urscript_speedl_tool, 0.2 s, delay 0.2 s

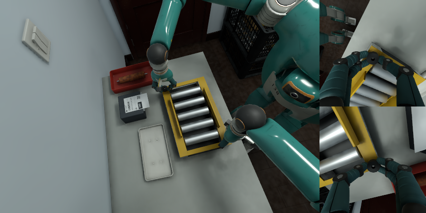R -62 673 398, 1 100 0, -99 1 11, 19, tips 0 -19 145, 12 16 146, -12 18 146. L 184 670 149, -1 100 -1, -73 -1 -68, 19, tips 0 20 145, 12 -18 146, -12 -14 146. Base. Camera 1547, -12 90 41, 99 13 0

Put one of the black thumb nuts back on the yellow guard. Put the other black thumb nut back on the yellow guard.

speedl(in_tool([0.000, 0.000, 0.000, 0.00, 0.01, 2.03]), a=5) # right
rq_move(247) # right
set_thumb([0.000, 0.000, 0.000]) # right
set_index([0.000, 0.000, 0.000]) # right
set_middle([0.000, 0.000, 0.000]) # right
speedl(in_tool([0.003, 0.000, 0.000, 0.02, -0.01, 2.02]), a=5) # left
rq_move(246) # left
set_thumb([0.000, 0.000, 0.000]) # left
set_index([0.000, 0.000, 0.000]) # left
set_middle([0.000, 0.000, 0.000]) # left
set_base([0.000, 0.000, 0.00])
